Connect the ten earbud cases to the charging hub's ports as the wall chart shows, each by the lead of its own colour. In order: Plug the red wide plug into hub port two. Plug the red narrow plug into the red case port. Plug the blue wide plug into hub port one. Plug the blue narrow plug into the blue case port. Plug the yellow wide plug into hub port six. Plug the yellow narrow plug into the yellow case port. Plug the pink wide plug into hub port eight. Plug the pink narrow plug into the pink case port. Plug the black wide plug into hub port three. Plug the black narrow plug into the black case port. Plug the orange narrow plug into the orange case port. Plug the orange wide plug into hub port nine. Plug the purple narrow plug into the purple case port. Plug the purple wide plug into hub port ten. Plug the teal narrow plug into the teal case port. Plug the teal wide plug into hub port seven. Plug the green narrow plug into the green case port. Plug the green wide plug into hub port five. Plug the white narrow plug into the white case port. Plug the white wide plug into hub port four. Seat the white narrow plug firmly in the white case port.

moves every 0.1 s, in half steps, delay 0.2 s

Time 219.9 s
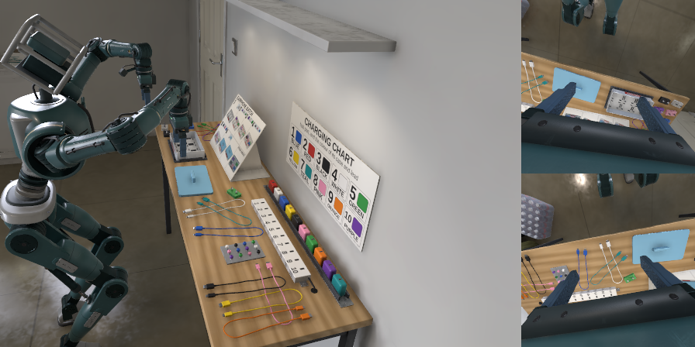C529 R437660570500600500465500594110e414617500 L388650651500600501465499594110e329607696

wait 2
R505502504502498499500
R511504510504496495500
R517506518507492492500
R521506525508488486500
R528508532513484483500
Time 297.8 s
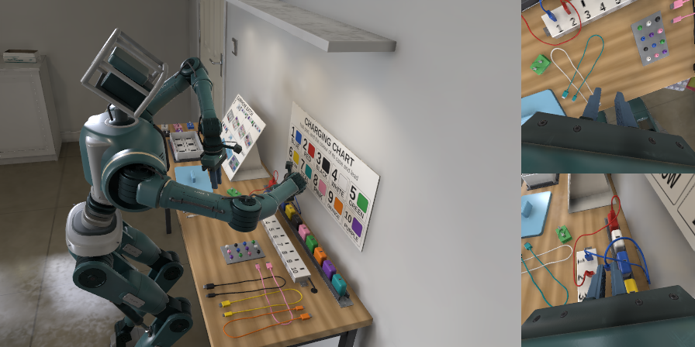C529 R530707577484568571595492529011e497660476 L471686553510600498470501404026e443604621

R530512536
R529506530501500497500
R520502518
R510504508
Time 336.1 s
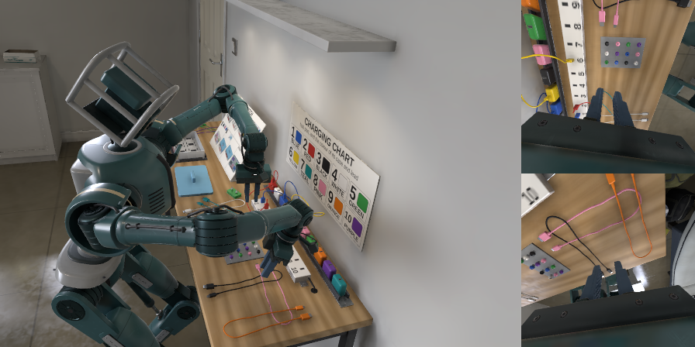C529 R514701467464593501499501400024e485629414 L502686532499600504401500486019e476621599

R511508570502566508500
R511512563504566507500
R510514557504566507500
R510520552507568508500
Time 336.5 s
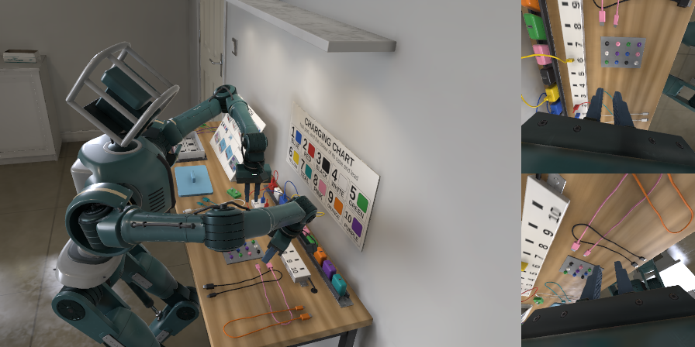C529 R516702482463591519454500411024e487631419 L502686532499600504401500486019e476621599

R510524550507566508500e499504494
R510532545507566505500e499500494
R510540541506564503500
R507548528506552503500
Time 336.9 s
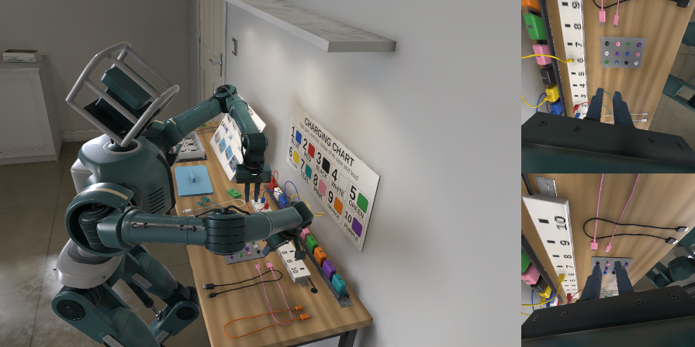C529 R519707493472588539418500443024e487633419 L502686532499600504401500486019e476621599

R504550519505536501500
R503536510503518501500
R500518504
hold
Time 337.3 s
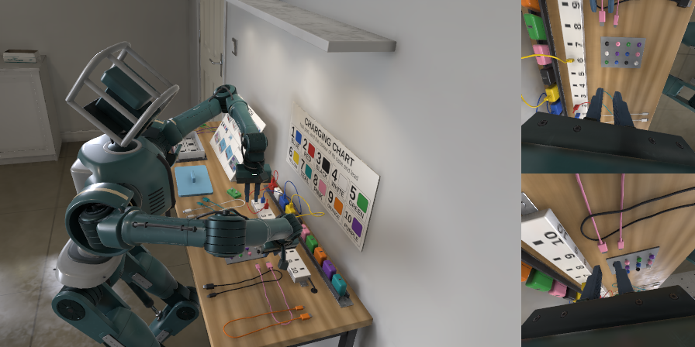C529 R520716499486586550404500473024e488635418 L502686532499600504401500486019e476621599

R500502500
hold
hold
R500510500516496504500
R503522501533492509500
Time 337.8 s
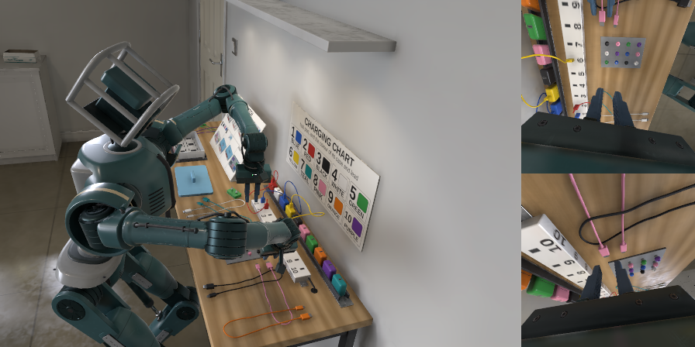C529 R520718499486586550404500473024e488636418 L502686532499600504401500486019e476621599

R506530499537492511500
R504528500528492509500
R501526502516496504500
R500524500
